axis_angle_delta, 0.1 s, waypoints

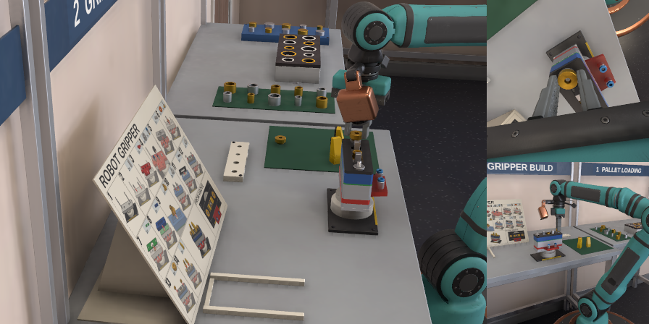R 340 40 157, 0 0 -100, -89 46 0, 26. Camera 729 1506 798, -9 -90 -43, -100 9 3

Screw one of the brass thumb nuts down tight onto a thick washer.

position: 0.1 0.0 0.0; rotation: 0.00 0.00 -1.00 34.0; gripper: 0.0
